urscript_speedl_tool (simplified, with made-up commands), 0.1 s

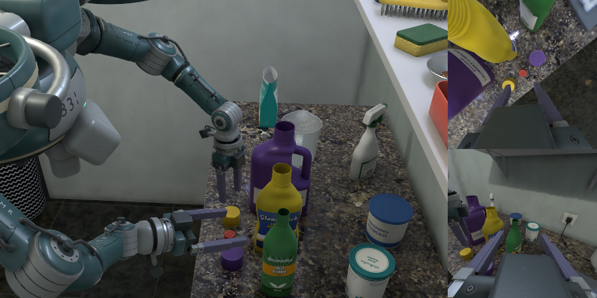R 12 703 707, 87 26 41, 42 0 -91, 80. L 15 827 958, 4 100 -3, -64 0 -77, 50. Camera 1007, 0 58 81, 100 0 0

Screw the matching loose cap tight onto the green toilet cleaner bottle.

right: speedl(in_tool([-0.091, -0.001, 0.023, 0.00, 0.00, 0.00]), a=5)
right: rq_move(0)
left: speedl(in_tool([-0.002, -0.003, 0.094, 0.00, 0.00, 0.00]), a=5)
left: rq_move(96)
